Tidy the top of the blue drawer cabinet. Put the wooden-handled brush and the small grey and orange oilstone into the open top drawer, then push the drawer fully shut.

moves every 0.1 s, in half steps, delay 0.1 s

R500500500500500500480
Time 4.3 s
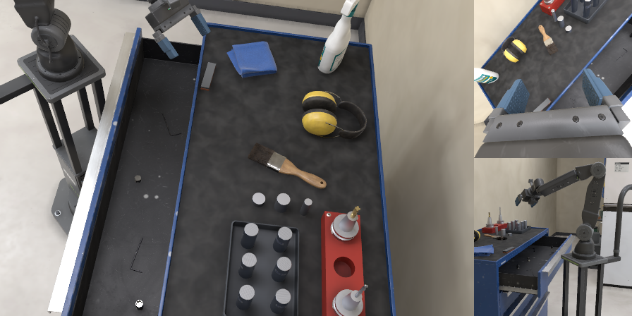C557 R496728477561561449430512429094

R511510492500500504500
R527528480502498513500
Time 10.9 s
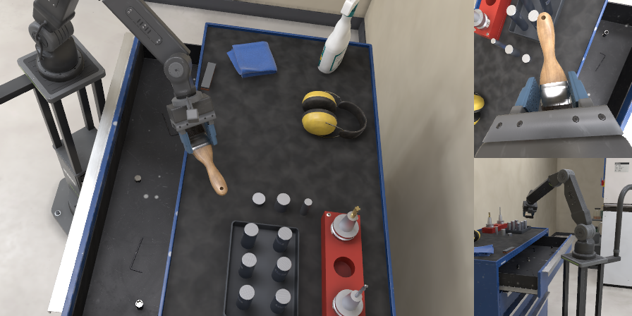C557 R500751417528576441407507465050

R396500465497540496500
R399508467496538498500
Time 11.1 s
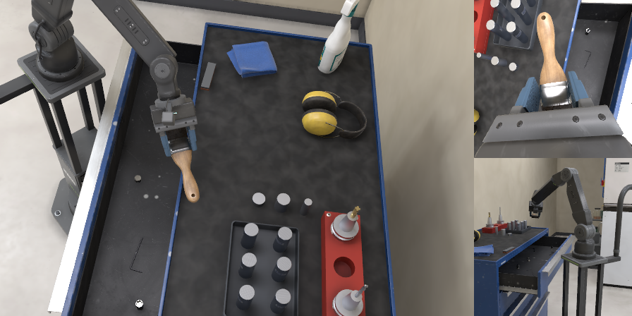C557 R488751414520575437403509479050

R405524469496538498500
R414542473498538499500
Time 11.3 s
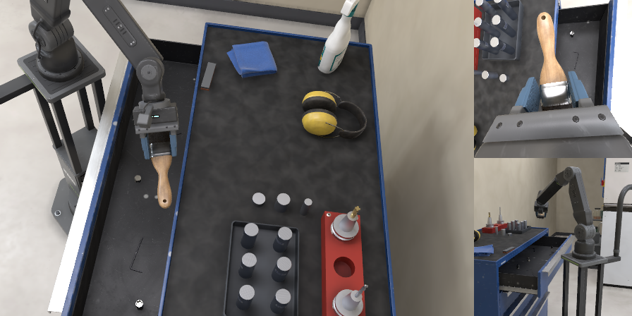C557 R477753410511574434401509493050

R431570480501536503500
R450592486502534505500
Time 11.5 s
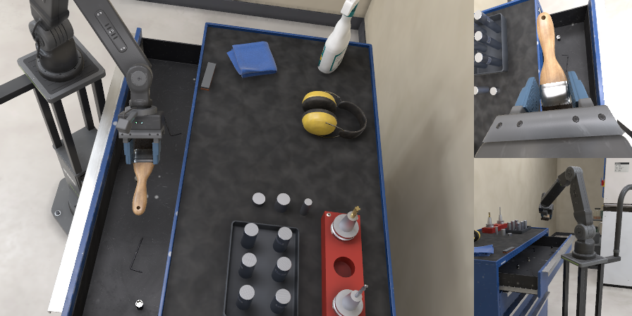C557 R469758407502574433401509507050

R470606493502526508500
R485612499504520509500
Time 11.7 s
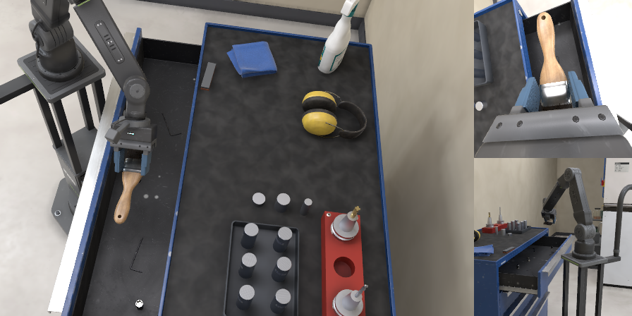C557 R464769406493574433402507519050

R493614501503516506500
R499612502502514505500
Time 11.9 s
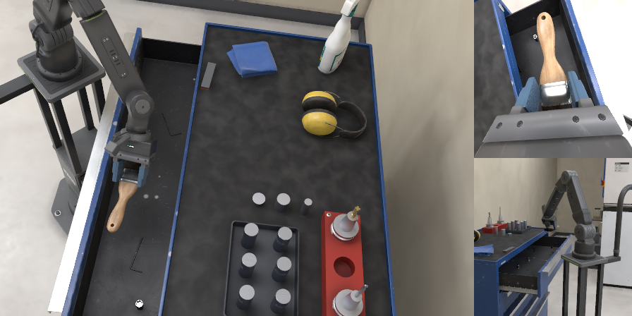C557 R463781406485575435403503525050

R499612502502514505500
R499612502501512503500
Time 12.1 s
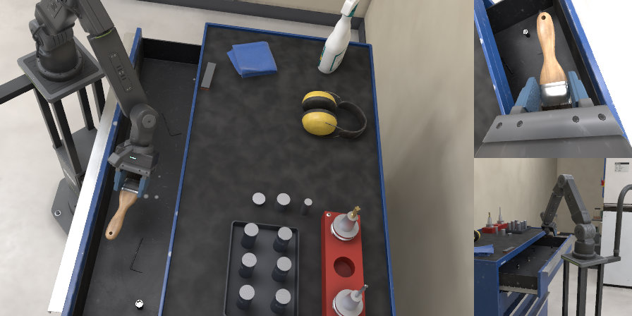C557 R463793406481575436405501530050

R499614502
R497612501500504500500
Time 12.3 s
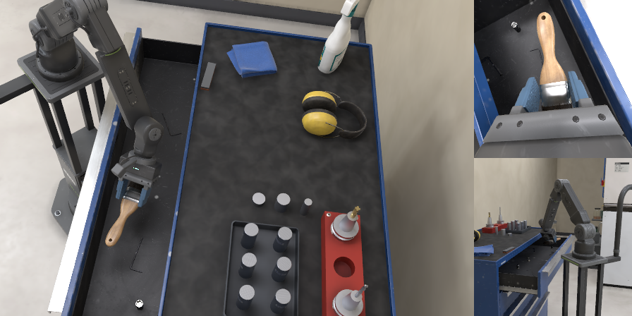C557 R463805406477575437406500534050

R500598500
R502582501
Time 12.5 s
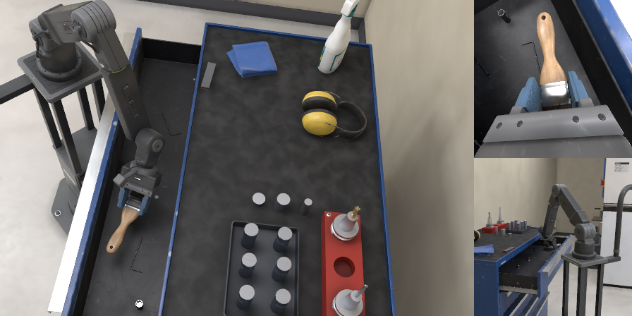C557 R462817406476575438406500535050

R500558500
R500536500
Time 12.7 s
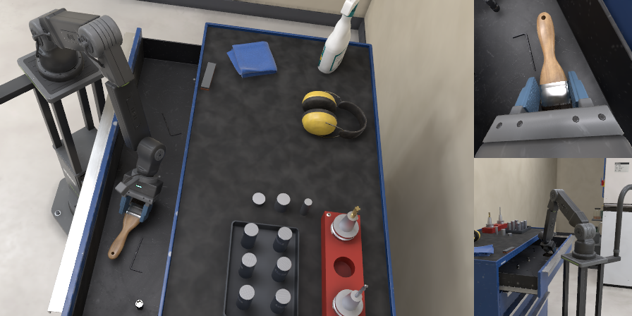C557 R462825406476575438406500535050

R500516500
hold
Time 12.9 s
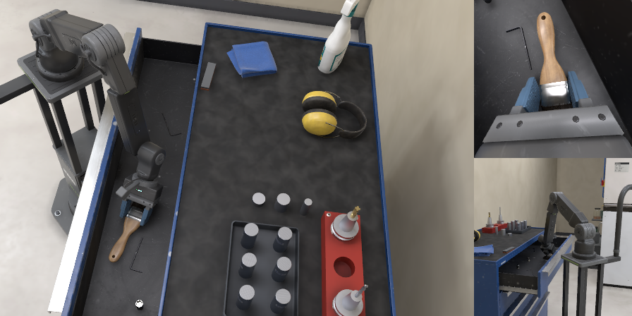C557 R462828406476575438406500535050

hold
R500500500500500500518
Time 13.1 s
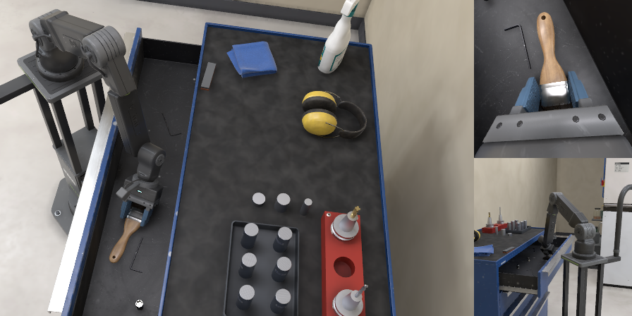C557 R462829406477575438406500535050

hold
hold
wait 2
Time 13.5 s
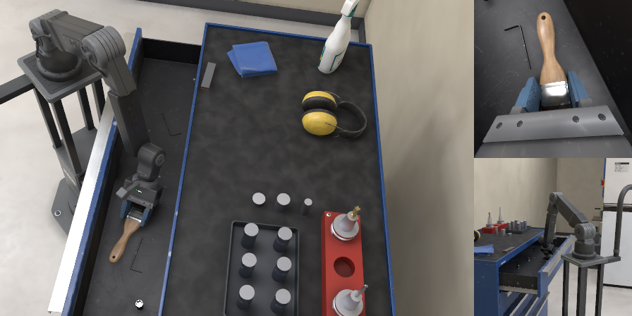C557 R462829406477574438406500535051

hold
hold
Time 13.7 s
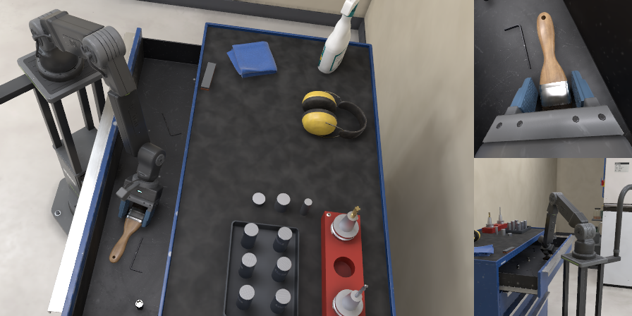C557 R462829406477575438406500535068

hold
R500496500
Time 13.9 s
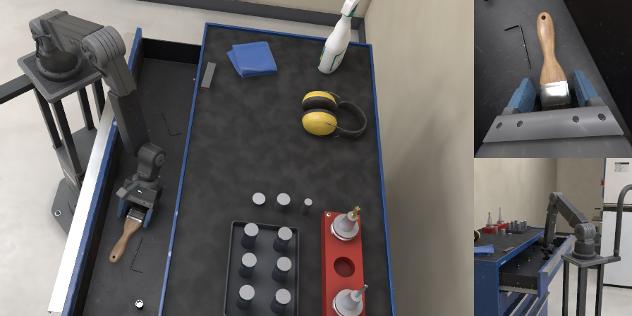C557 R462829406477575438406500535068

R500470500
R500440500500502500500
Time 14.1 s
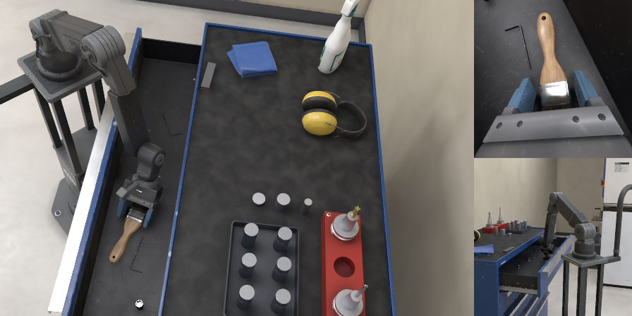C557 R462826406477575438406500535068

R500414500498508495500
R500404500495516488500
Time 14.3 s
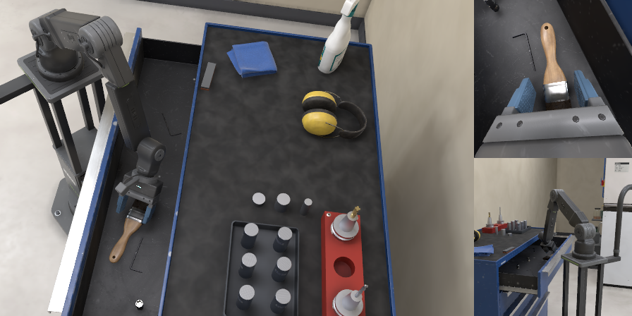C557 R462817406476575438407502537068

R500412500491524484500
R500430500490528481500
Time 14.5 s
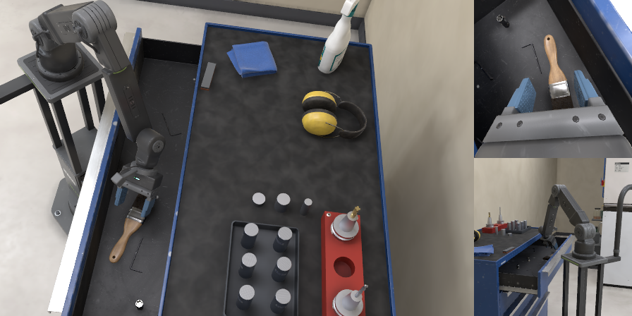C557 R462807406476574437411509545068

R500444500491530479500
R500452500492532477500
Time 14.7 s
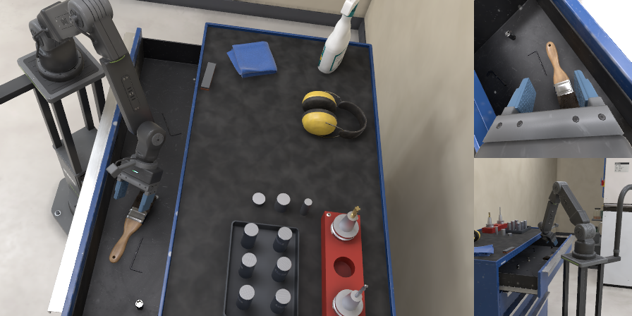C557 R462803406475574438416515552068

R500456500492530477500
R500456500491530479500
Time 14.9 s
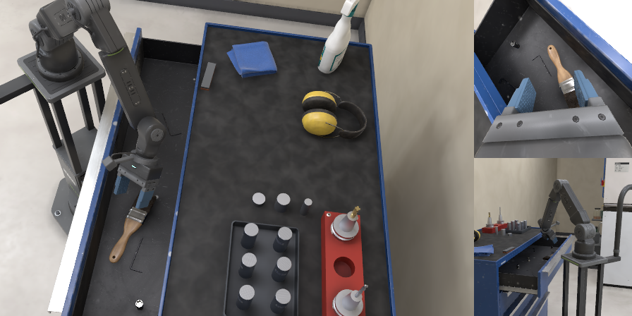C557 R462796406474574438426526562068

R500458500492530477500
R501460503492530477500
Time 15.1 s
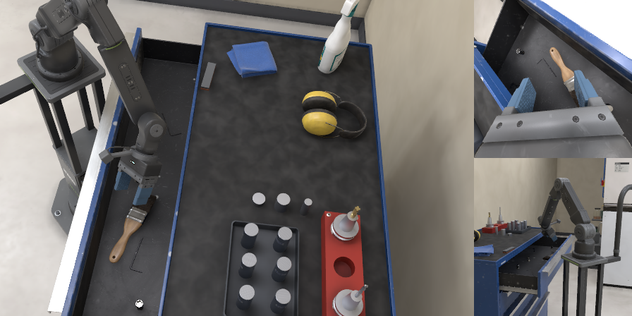C557 R462793406473574439433531567068

R502460505492530477500
R505462507495530477500
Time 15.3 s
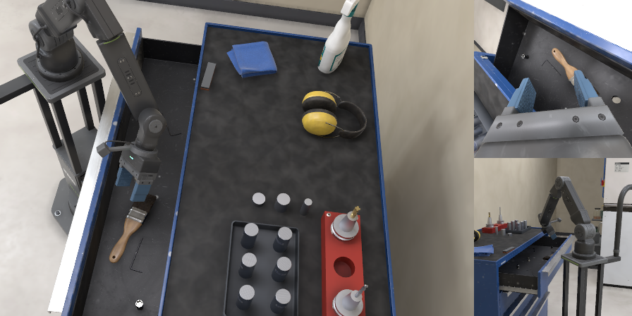C557 R463787407473575440447541575068

R508466511496530475500
R507470516495530477500
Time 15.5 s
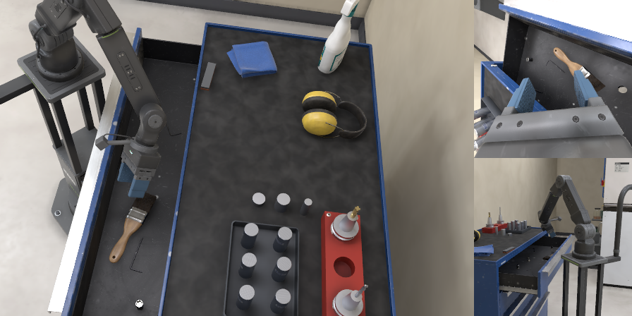C557 R463785408473576441457545578068

R509472521496528477500
R511474522499528477500
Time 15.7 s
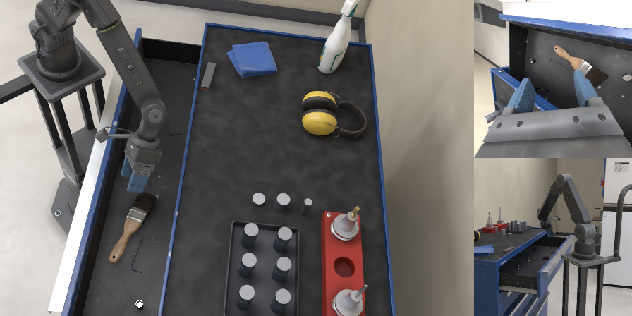C557 R464781410474578443473551582068

R513478526500530475500
R515480531500530475500
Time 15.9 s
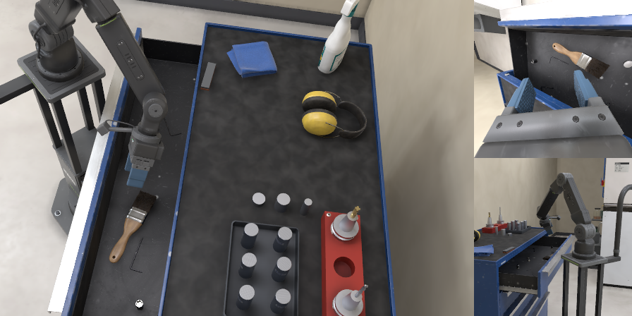C557 R466778413475580446487552584068

R517484535502530476500
R522486539504530477500
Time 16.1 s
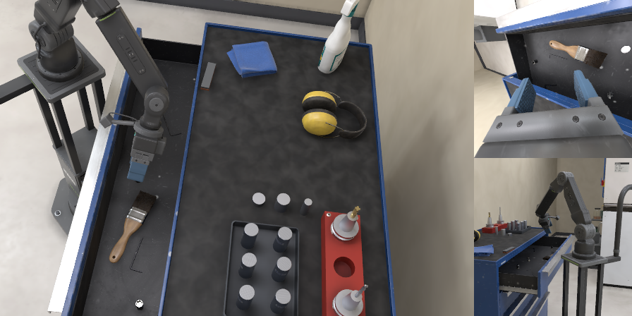C557 R467776417477583449501553585068

R522490544505530478500
R523494549508530477500
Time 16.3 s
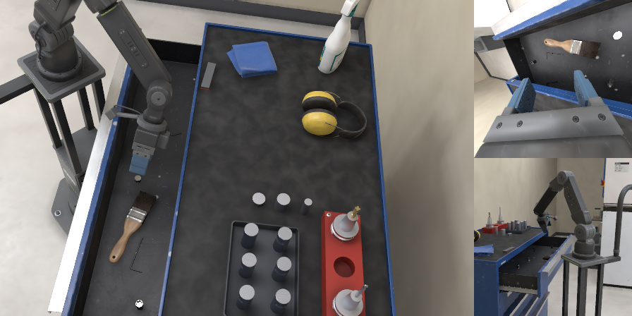C557 R470775421479586453515551585068

R526498553510530478500
R528498557511530481500
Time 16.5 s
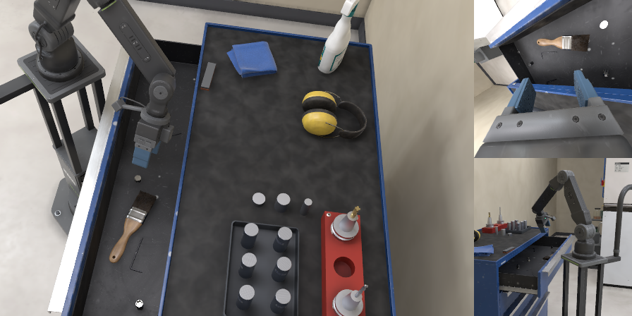C557 R473775427481589458529546584068

R530500558511532481500
R530500558513532480500
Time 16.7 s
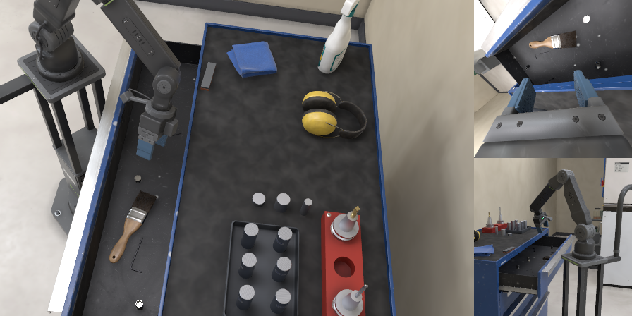C557 R476775433483592464542540581068

R530500558515530481500
R529500559514530483500
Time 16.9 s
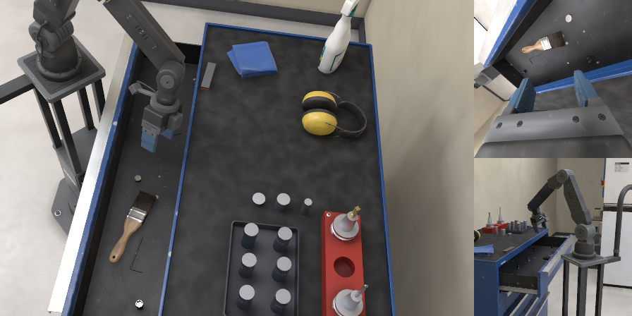C557 R479775439486594470553533578068

R527500558515532485500
R530500558517532486500
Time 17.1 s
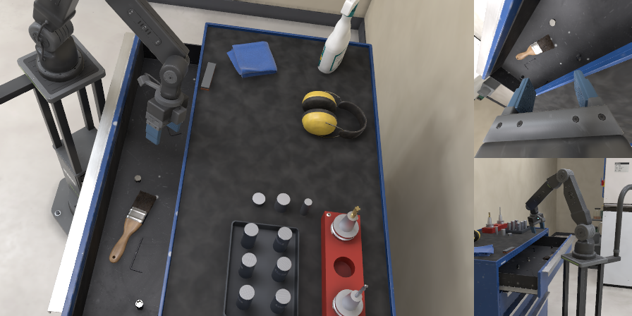C557 R482775446488597477564525572068

R530500558518532487500
R529500559518532487500
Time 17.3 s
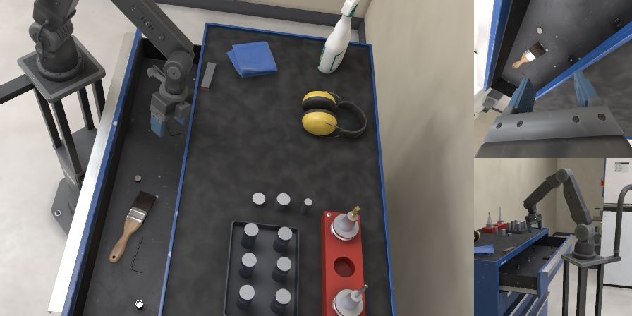C557 R485775452490598484573518566068

R529500559518532487500
R527500558519532490500
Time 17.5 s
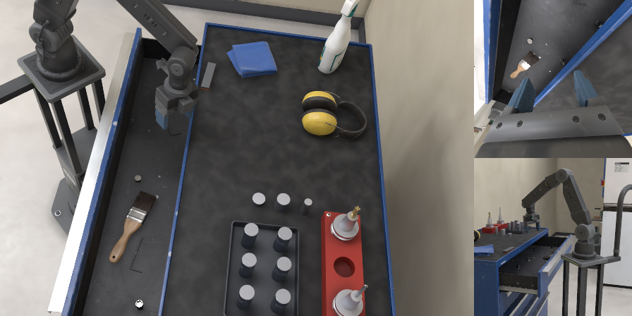C557 R488775458494599492582510557068

R527498558521530491500
R530498558523530492500
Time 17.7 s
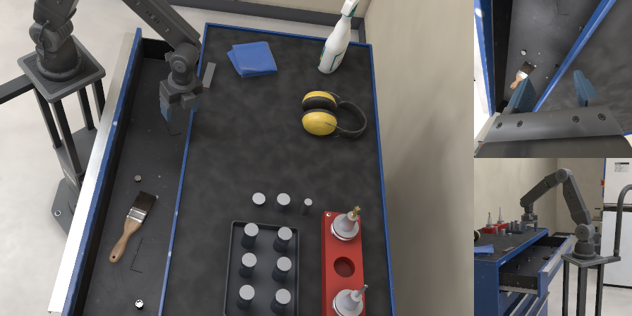C557 R491774465497600500588503548068

R529498559523530495500
R528500557524530497500
